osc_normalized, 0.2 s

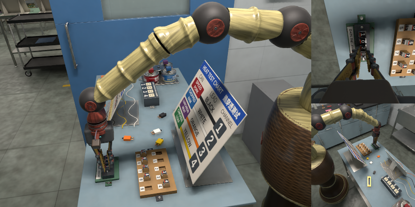R 723 374 910, -2 0 -100, -85 -53 1, 15. Base. Camera 274 881 1566, 36 -77 -52, -91 -40 -4

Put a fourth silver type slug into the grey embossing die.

[0.000, 0.000, 0.000, 0.000, 0.000, 0.000, 0.57, 0.000, 0.000, 0.000]
